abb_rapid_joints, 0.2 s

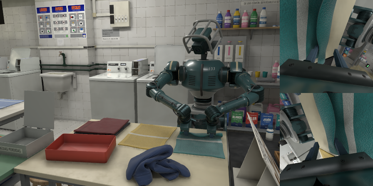R joints 78 13 -95 65 116 -103 -37, 403 -56 862, -67 1 -75, 75 0 -67, 51. L joints 79 18 -96 70 116 -102 -36, 397 85 860, -66 -1 -75, -75 -1 66, 50. Torso joints 373. Base. Camera 1801 116 1397, -93 -31 -22, -31 95 -2
T_ROB_R: MoveAbsJ [78.1,13.2,-95.4,64.9,116.4,-103.1,-36.6], vmax, fine, tool0;
T_ROB_R: g_MoveTo 50.9;
T_ROB_L: MoveAbsJ [78.6,18.4,-96.5,70.0,116.2,-102.4,-36.5], vmax, fine, tool0;
T_ROB_L: g_MoveTo 50.3;
Set_torso [372.7];
Set_base [0.0,0.0,0.0];

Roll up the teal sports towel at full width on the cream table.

T_ROB_R: MoveAbsJ [79.7,14.8,-95.3,69.1,113.5,-99.9,-34.6], vmax, fine, tool0;
T_ROB_R: g_MoveTo 55.3;
T_ROB_L: MoveAbsJ [80.0,19.9,-96.3,73.7,113.1,-99.3,-34.9], vmax, fine, tool0;
T_ROB_L: g_MoveTo 55.4;
Set_base [-0.2,0.0,0.0];
